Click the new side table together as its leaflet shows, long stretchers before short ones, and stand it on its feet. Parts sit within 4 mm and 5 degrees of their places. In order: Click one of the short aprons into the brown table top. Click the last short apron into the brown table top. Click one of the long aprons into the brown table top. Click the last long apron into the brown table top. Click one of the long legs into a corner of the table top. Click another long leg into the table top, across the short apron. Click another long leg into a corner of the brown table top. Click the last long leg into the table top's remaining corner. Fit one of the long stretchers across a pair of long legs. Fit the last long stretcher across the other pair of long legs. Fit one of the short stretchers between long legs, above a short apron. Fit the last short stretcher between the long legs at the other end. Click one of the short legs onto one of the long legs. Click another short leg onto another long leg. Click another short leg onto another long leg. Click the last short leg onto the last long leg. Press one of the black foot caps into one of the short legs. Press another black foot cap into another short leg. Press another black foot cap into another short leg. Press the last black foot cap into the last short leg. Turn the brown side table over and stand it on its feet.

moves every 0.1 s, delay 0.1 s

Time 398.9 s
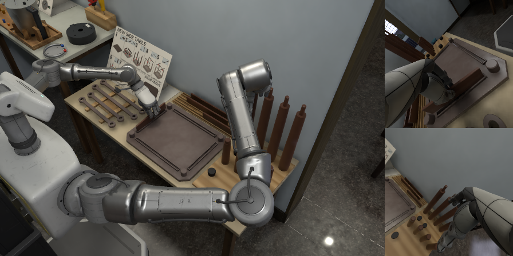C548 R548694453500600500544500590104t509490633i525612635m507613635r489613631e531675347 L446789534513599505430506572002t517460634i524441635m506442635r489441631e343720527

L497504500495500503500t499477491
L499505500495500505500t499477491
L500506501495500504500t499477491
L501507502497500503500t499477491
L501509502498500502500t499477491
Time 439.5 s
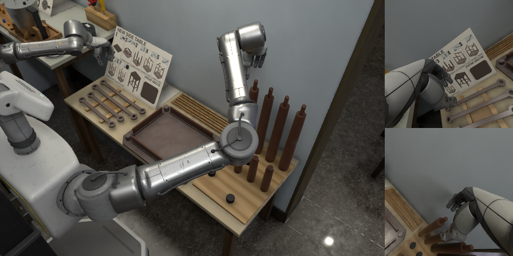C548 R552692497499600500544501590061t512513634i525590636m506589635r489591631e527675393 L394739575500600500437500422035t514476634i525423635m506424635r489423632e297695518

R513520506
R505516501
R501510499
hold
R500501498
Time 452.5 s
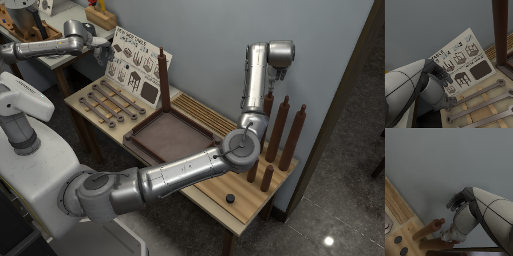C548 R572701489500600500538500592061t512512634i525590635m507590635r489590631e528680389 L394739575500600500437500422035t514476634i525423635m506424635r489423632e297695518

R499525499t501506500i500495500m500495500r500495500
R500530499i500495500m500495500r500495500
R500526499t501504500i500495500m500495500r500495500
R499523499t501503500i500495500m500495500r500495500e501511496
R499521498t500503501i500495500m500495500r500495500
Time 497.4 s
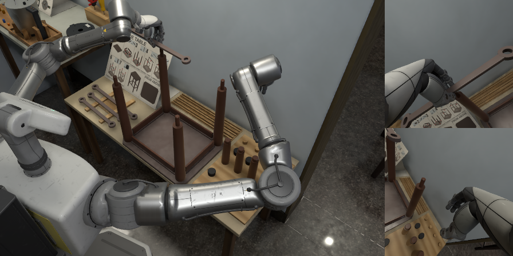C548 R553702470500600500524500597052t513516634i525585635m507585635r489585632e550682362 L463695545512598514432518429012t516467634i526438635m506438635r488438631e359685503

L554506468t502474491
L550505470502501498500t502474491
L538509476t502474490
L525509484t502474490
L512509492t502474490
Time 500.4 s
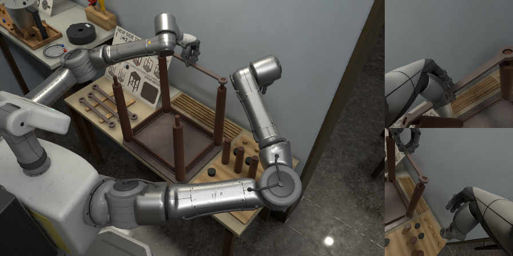C548 R553702469500600500524500597052t513516634i525585635m507585635r489585632e550682362 L496707529500600500432500426012t516467634i525438636m506438635r488438631e394684493

L498516500t500474490
L498512499t500474490
L499508499t500473490
L499503500t500474490
Lt500474490
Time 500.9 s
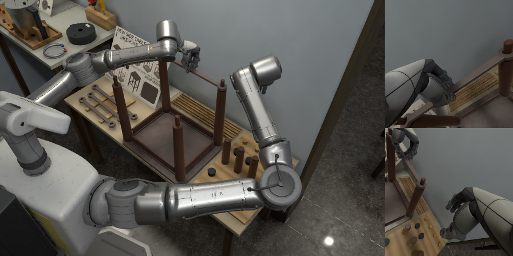C548 R553702470500600500524500597052t513516634i525585635m507585635r489585632e550682362 L495715529499600499432498426012t516467634i525438636m507438635r488438631e394689493

L498499499t500474490
Lt500474490
Lt500474491
Lt500474491
Lt500474491
L497499500t499474490
Lt499474490i498514494
L497499500t499474490
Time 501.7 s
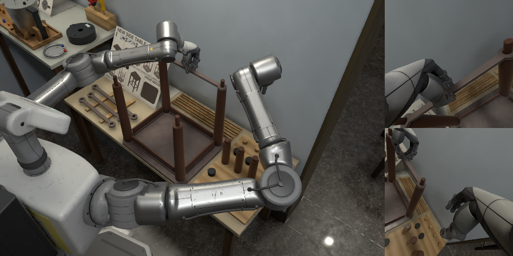C548 R553702470500600500524500597052t513516634i525585635m507585635r489585632e550682362 L495716529499600499432498426012t516467634i525438636m507438635r488438631e394689493

Lt499474491m500506497
Lt499474491
Lt499478493i498512496r500503499
L498500500t499490497i499505498m500502499r500501500
L498501500t500500499i500499500m499500500r500499500
L498500500t500501500m500499500
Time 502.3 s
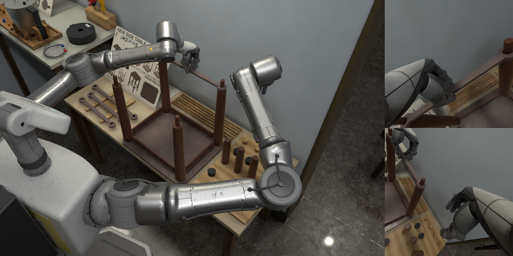C548 R553702470500600500524500597052t513516634i525585635m507585635r489585632e550682362 L495716529499600499432498427013t516467634i525438636m507437635r488438631e393689493

L498497500m500499500r500499500
L498487499t500501500i500499500m500499500r500499500
L497477499t500501500i500498500m500498500r500497500
L483472504t499505500i500493500m500493500r500493500e489483504
L464473511t499507500i500489500m500489500r500489500
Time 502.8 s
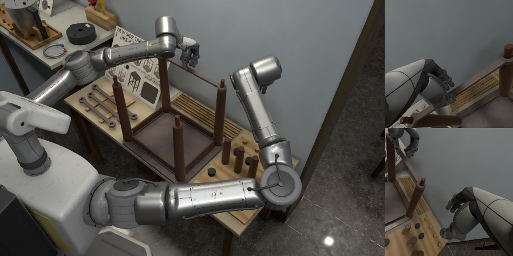C548 R553702470500600500524500597052t513516634i525585635m507585635r489585632e550682362 L494710530499600499432498426018t515470634i525435636m507435635r488435631e394687493

L447479518t499506500i500490500m500490500r500489500
L437487521t500503500
L433491522t500499500
L433491522500501500500t500499500
L433491522e447500508
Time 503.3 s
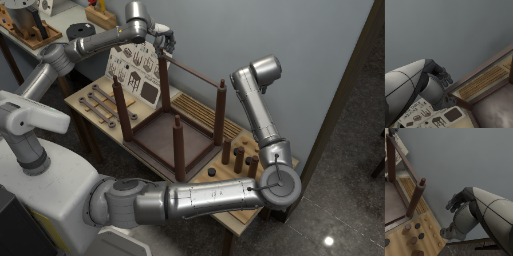C548 R553702470500600500524500597052t513516634i525585635m507585635r489585632e550682362 L465701540500600499432499426036t514476634i525424636m507424635r488423631e370685502

L433492522
L432494523
L432498524
L434506524
L436515523
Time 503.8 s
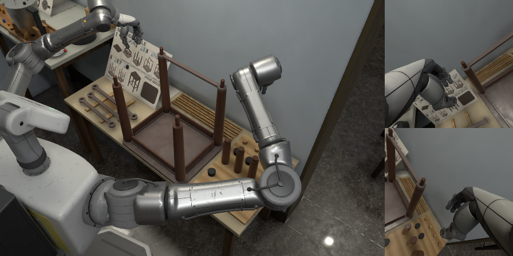C548 R553702470500600500524500597052t513516634i525585635m507585635r489585632e550682361 L431699553500600500432500427035t514476634i525424636m507423635r488422631e341686504

L441527522500500500500e455514491
L447538520
L456549518500501500500
L465557515
L475562512
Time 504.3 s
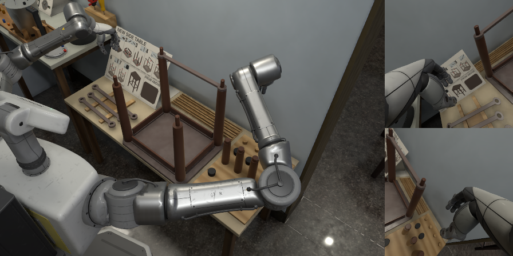C548 R553701470500600500524500597052t513516634i525585635m507585635r489585632e550682362 L404718564500600500431500428035t514476634i525424636m507423635r488422631e318695499

L482565510
L488567508
L491568506501500500500
L492568506e500531493
L491568506
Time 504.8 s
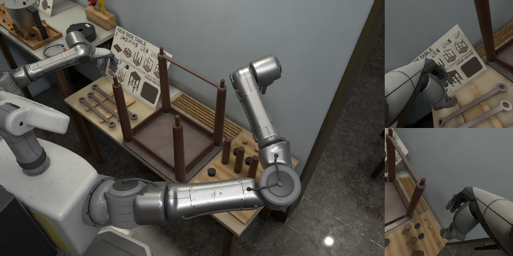C548 R553701470500600500524500597052t513516634i525585635m507585635r489585632e550682362 L396754570500600499431500428035t514475634i525423636m507423635r488422631e312712495

L492565506
L493563505
L495552504
L497539501
L499525500
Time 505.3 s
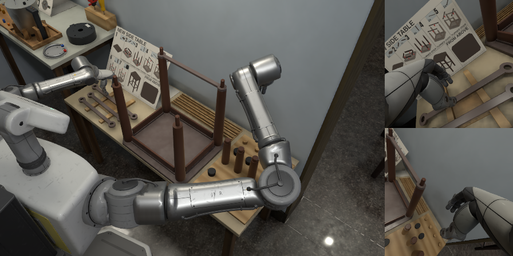C548 R553702470500600500524500597052t513516634i525585635m507585635r489585632e550682362 L392786573500600499431499428035t514476634i525423636m507423635r488422631e314727491

L500514499
L500506500
hold
hold
hold
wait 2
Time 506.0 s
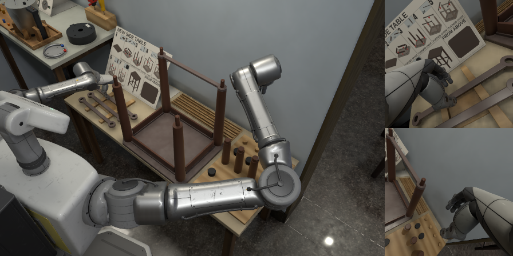C548 R553701470500600500524500597052t513516634i525585635m507585635r489585632e550682362 L392792573500600500431500428035t514476634i525423636m507423635r488422631e316731490

L500499499
L501499499
hold
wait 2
L499507499t500497500i500504500m500503500r500503500
L500515498500501500500t501495500i500506500m500505500r500505500
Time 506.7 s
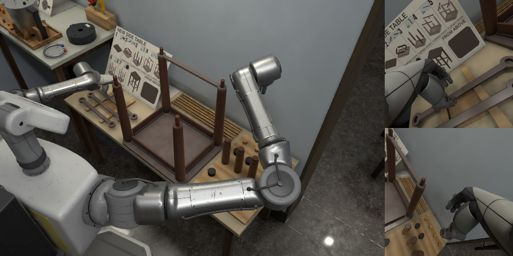C548 R553701470500600500524500597052t513516634i525585635m507585635r489585632e550682362 L393792573500600500431500428035t514475634i525424636m507424635r488423631e316731490

L500518498i500506500m500505500r500505500
L499514499t501496500i500506500m500505500r500505500
L499510499t501496500i500506500m500505500r500505500
L500507499i500506500m500506500r500505500
L500504499t501496500i500507500m500506500r500505500
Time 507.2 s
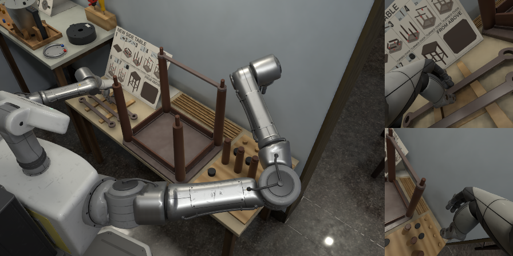C548 R553701470500600500524500597052t513516634i525585635m507585635r489585632e550682362 L393800573500600500430500428019t515469634i525434636m507432636r488431631e318734489

Lt501496500i500507499m500506499r500505500
Lt500501500i500501499m500506500r500505500
Lt501494498i499505498m499501499r500506500
Lt502483495i498509497m499503498r500507500
Lt503474491i498514495m499505497r500503499
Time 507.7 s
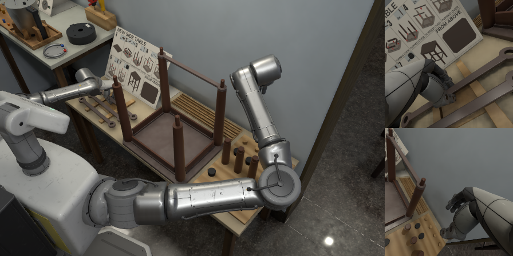C548 R553701470500600500524500597052t513516634i525585635m507585635r489585632e550682362 L393800573500600500430500428014t515469634i525438635m506437635r488438632e318735489

Lt503473490i498514494r500505498
Lt503473490i497515494r500506498
Lt503474491r501505498
L499500499t502474491m500506497
Lt502474491
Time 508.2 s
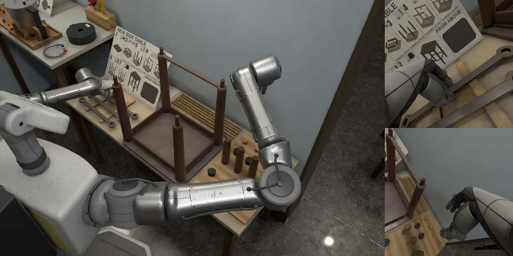C548 R553701470500600500524500597052t513516634i525585635m507585635r489585632e550682362 L393800572500600500430500428012t516467634i524438636m506438635r489439632e318735489

Lt502474491
Lt502474491m500505498
Lt502474491
L499494500t502474491
L499483499t502474491
L500465499t502474491
L502448498t502475491e491474508
L502436498t502475491
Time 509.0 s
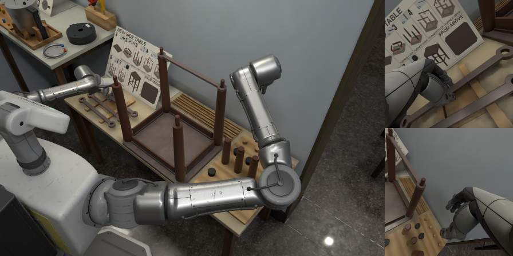C548 R553702470500600500524500597052t513516634i525585635m507585635r489585632e550682362 L393794572500600500430500428012t516467634i524438636m506438635r489439632e316732490

L503431497499500501500t502475491
L504429497498500501500t502475491
L504429497498500501500t502475491
L504428497498500501500t502475491
L504428496498500501500t501475491
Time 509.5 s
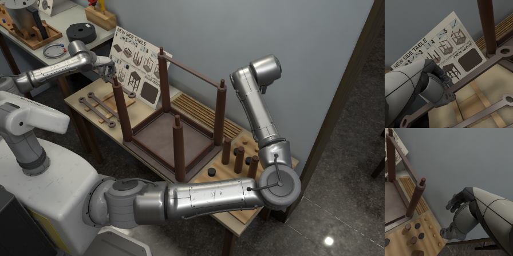C548 R553702470500600500524500597052t513516634i525585635m507585635r489585632e550682362 L394759571499600499431498428012t516467634i524438636m506438635r489439632e312715494

L504428496498501501500t501475491e509461510
L504428496498501501500t501475491
L506429493498500501500t501475491
L509431488498500502500t501475491
L514435479t501475491r500505498
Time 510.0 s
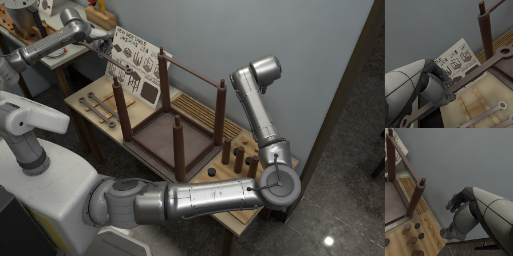C548 R553701470500600500524500597052t513516634i525585635m507585635r489585632e550682362 L397723569497600496430495428012t516467634i524438636m506438635r489439632e315696498

L520440470498500502500t501475491
L526451461498500502500t501475491i499515495
L532464452498500502500t501475491
L536478446498500501500t501475491
L538490443498500501500t501475491i497514494e518492504
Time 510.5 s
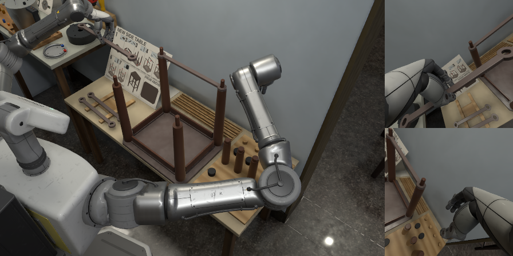C548 R553701470500600500524500597052t513516634i525585635m507585635r489585632e550682362 L408695551493600493431491428012t516467634i526438636m506438635r489439632e323682500

L538498442497500501500t501475491m500505498e520493504
L538504442497501501500t501475491r500506497
L538506442498501501500t501474491
L538507441498500501500t501474491
L538506441498500501500t501475491r500505498
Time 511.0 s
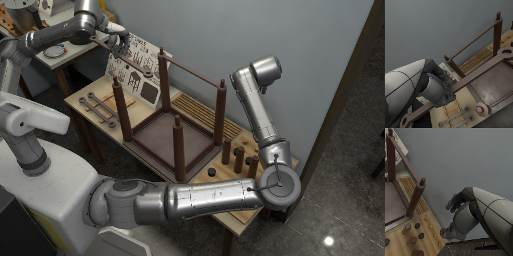C548 R553702470500600500524500597052t513516634i525585635m507585635r489585632e550682362 L427694521491599491431487429012t516467634i526438636m507438635r489439631e334679502

L538506442498500501500t501475491
L537506443498500501500t501474491
L534506446498501501500t501474491e541488498
L528506454498501501500t501474491e531482496
L520508466498500500500t501474491e522490497
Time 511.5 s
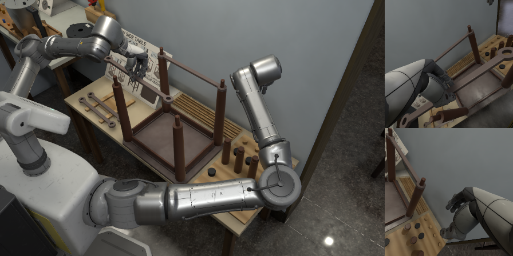C548 R553702470500600500524500597052t513516634i525585635m507585635r489585632e550682362 L447698491489599488431484429012t516467634i526438636m507438635r489439631e355676503

L512509479t501474491
L504509491t501474491
L500507497t501474491
Lt501474491
Lt501474491
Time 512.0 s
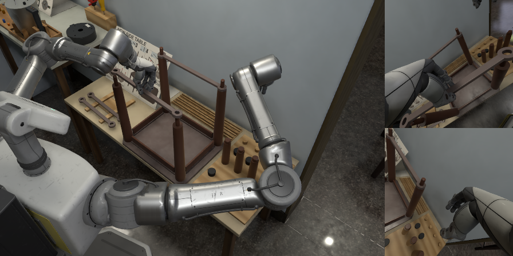C548 R553702470500600500524500597052t513516634i525585635m507585635r489585632e550682362 L453703481488598487431482429012t516467634i526438636m507438635r489439631e361674502

Lt501474491
Lt501474490
Lt501474490
L498499500t501474490m500504498
L498499500t501475491
L498499500t501475491
Lt501475491
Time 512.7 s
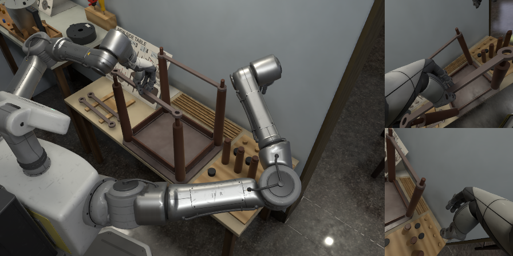C548 R553702470500600500524500597052t513516634i525585635m507585635r489585632e550682362 L453703481488598487431482429012t516466634i526438636m507437635r489438631e361674502

Lt501475491
Lt501475491
Lt501475491
L499498501498499501500t501475491
L500499502496498502500t501475491
L500502501497498501500t501475491
L499505500t501475491
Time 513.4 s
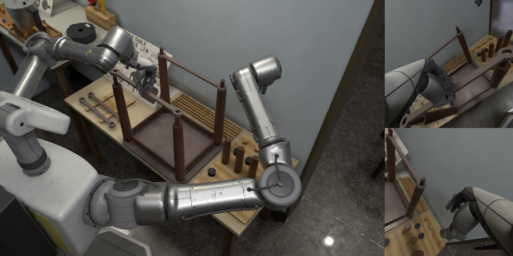C548 R553702470500600500524500597052t513516634i525585635m507585635r489585632e550682362 L453703481487598483433479429012t516466634i526438636m507437635r489438631e362674502

L498505499t501475491
L498503499t501475491
L498501499t501475491
L497500498t501475491r500506497
L496500497t501475491
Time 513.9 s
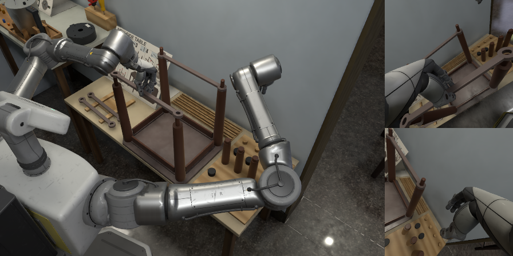C548 R553702470500600500524500597052t513516634i525585635m507585635r489585632e550682362 L453705481487598483433479429012t516466634i526438636m507437635r489438631e362676502

L496500497t501475491
L497500497503500497500t501475491r500505498
L497501497507500494500t501475491
L497503497510500492500t501475491
L497506497511500491500t501475491
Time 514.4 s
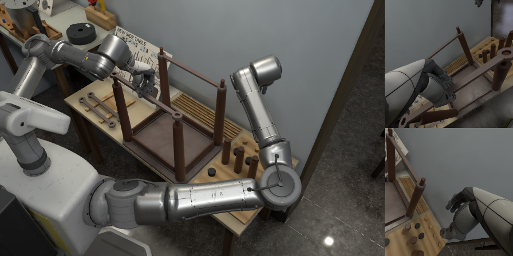C548 R553702470500600500524500597052t513516634i525585635m507585635r489585632e550682362 L452706480493599489432487427012t516466634i526438636m507437635r489438631e360676503

L497512498507500494500t501475491
L498517499t501475491
L499517500t501475491
L499515500t501475491
L498510499t501475491
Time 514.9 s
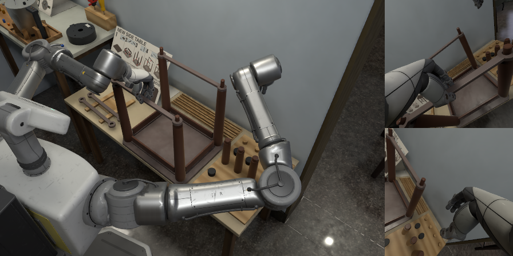C548 R553702470500600500524500597052t513516634i525585635m507585635r489585632e550682362 L452713480500600498432498427012t516466634i526438636m507437635r489438631e357682503

L498506499t501475491
Lt501475491
Lt501475491
Lt501475491
Lt501475491
L499500499t500481494i498511496m500503499r500504498
L499501499t500493499i499504499m500501500r500501499
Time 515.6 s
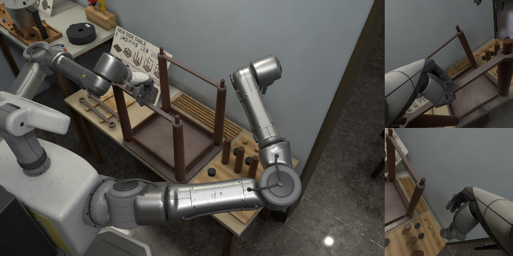C548 R553702470500600500524500597052t513516634i525585635m507585635r489585632e550682362 L452716480500600497432498427012t516466634i526438636m507437635r489438631e357685504

Lt500501500i500499500m500499500r500499500
hold
L498496500i500499500m500499500r500499500
L498486500t500500499i500499500m500499500r500499500
L497476502t500502500i500497500m500497500r500497500
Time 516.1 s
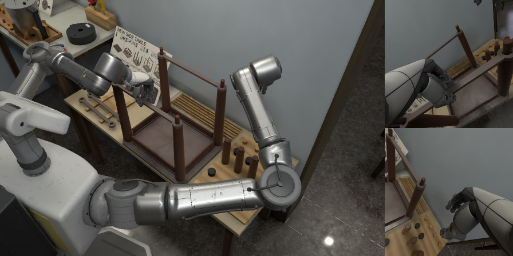C548 R553702470500600500524500597052t513516634i525585635m507585635r489585632e550682362 L452715480500600497432498427016t515469634i526436636m507436635r489437631e357685504

L487472514t499506500i500492499m500493500r500492500
L475473528t499508500i499489499m500490500r500489500
L463481541i499491500m500491500r500490500
L457487549501500499500t500502500
L456490552t500499500e446501493
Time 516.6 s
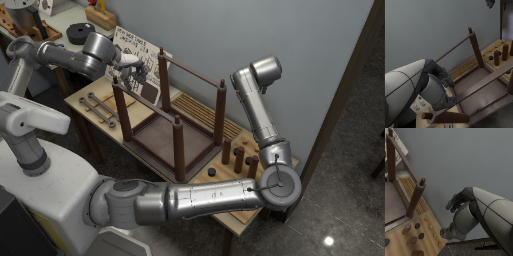C548 R553702470500600500524500597052t513516634i525585635m507585635r489585632e550682362 L441703494500600497432498427035t514476634i525424636m507425635r488424631e345679503

L456491552e450498490
L456491551e456500489
L455492551
L455496552501500500500
L455502551
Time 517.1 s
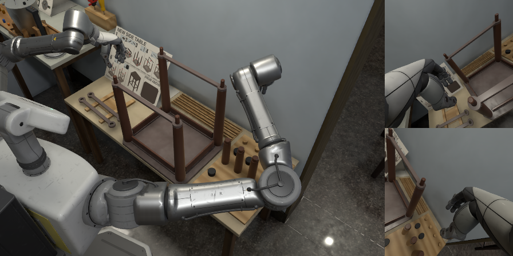C548 R553702470500600500524500597052t513516634i525585635m507585635r489585632e550682362 L419699522501600498432499427035t514475634i525423636m507423635r488423631e318679499

L457511550
L458520548501500500500
L462532543
L466542537
L472552530e486521493
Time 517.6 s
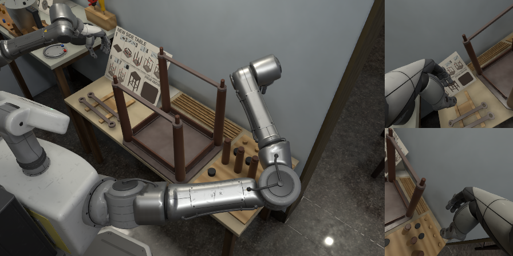C548 R553701470500600500524500597052t513516634i525585635m507585635r489585632e550682362 L398710548501600498431499428035t514475634i525423636m507423635r488423631e304685493

L477558523
L483563516502500500500
L488565511
L491567508
L492567506
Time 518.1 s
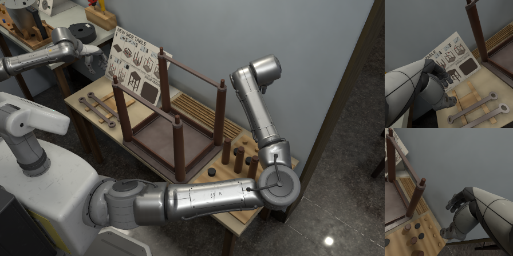C548 R553701470500600500524500597052t513516634i525585635m507585635r489585632e550682362 L388742559500600499431500428035t514475634i525423636m507423635r488423631e298698490

L493568505
L493567506501500500500
L494565505e508532497
L495560504e509528497
L497548502e509524498
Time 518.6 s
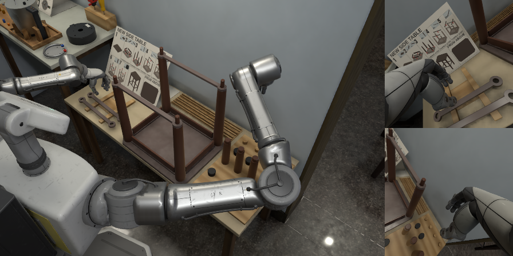C548 R553701470500600500524500597052t513516634i525585635m507585635r489585632e550682362 L383777563500600500431500428035t514475634i525423636m507423635r488423631e298715487

L499536500e508522498
L500522499
L500512499
L501504499
hold
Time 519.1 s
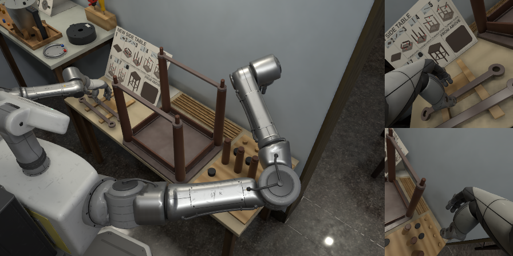C548 R553701470500600500524500597052t513516634i525585635m507585635r489585632e550682362 L383792563500600500431500428035t514475634i525423636m507423635r488423631e301723486

L500499499
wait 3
L500499499
hold
hold
L501508498500501500500t500497500i500505500m499504500r500503500
L501516497t501495500i500506500m499505500r500505500
L501518498i500507499m500505500
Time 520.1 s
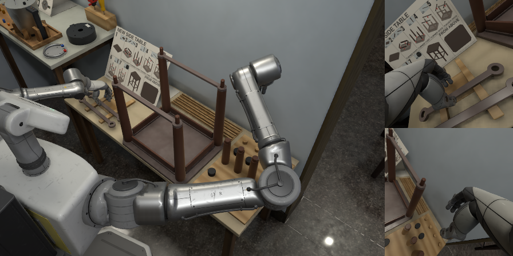C548 R553701470500600500524500597052t513516634i525585635m507585635r489585632e550682362 L383794563500600500430500428031t515474634i525426636m506426635r489425631e301724486

L500514499t501496500i500507499m500505500r500505500
L500510499m500505500r500505500
L500506499t500497500i500504500m500505500r500505500
L500503499t500497501i500503501m500505500r500505500
Lt501496500i500504500m500505500r500505500
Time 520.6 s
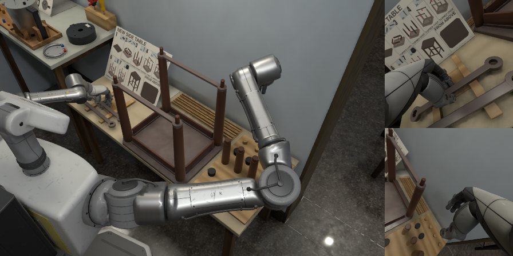C548 R553701470500600500524500597052t513516634i525585635m507585635r489585632e550682362 L384800562500600500430500428017t515468634i525435635m506434635r489433631e303729485

Lt500501500i500503500m500505500r500505500
L500499499500500501500t501494498i500503499m500501499r500506500
Lt502483495i499507497m500503498
L500499499500500500500t503473491i498512495m500504497r500503499
L500497499t503473490i498514494m500506497r500505498
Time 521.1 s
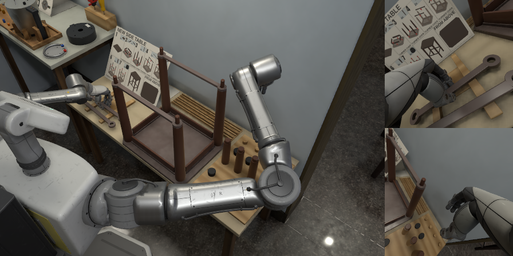C548 R553702470500600500524500597052t513516634i525585635m507585635r489585632e550682362 L384801562499600500430499428013t516467634i525437635m506437635r488439632e303729485

L500488499t503474491i498514495
L500476500t502475491
L500458500500502500500t502475491
L500443498500505499500t502475491
L501435497500508499500t502475491
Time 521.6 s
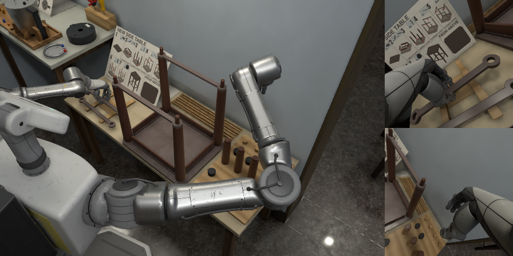C548 R553701470500600500524500597052t513516634i525585635m507585635r489585632e550682362 L384788562500600500429500430012t516466634i525437635m507437635r488438632e301724486

L502432496500511498500t502475491
L503431496500513498500t502475491
L503431496499513498500t502475491e499462506
L503430497499513498500t502475491e502463506
L503430496499513498500t502475491
